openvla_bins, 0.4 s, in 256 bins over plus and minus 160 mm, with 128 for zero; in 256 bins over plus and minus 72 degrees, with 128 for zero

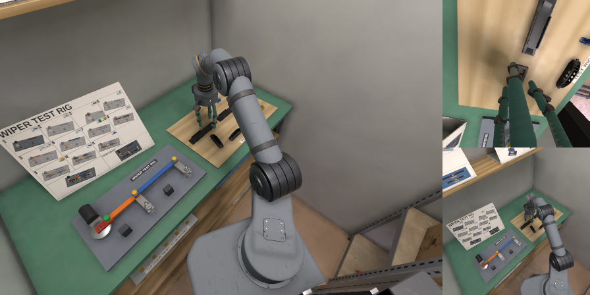R -64 -124 963, 0 61 79, 94 -27 21, 63. Camera 732, 0 -61 -79

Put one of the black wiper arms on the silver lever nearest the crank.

127 137 139 128 128 128 125
